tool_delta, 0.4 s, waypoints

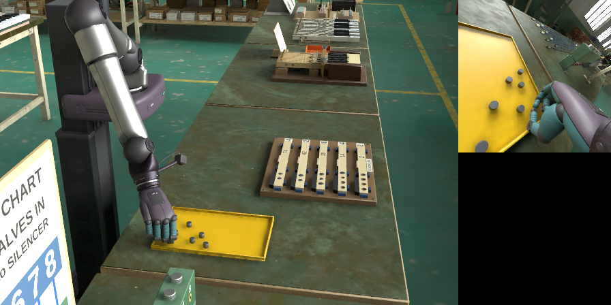R -160 796 1185, 0 100 0, 47 0 -88, 1, tips 18 33 106, 19 56 108, 6 43 73, -10 40 65, -22 39 59. Base. Camera 1621, 0 42 91, 100 0 0

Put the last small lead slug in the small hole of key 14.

R501500485500500500499t501506497i501493497m500500495r500500496l501501497
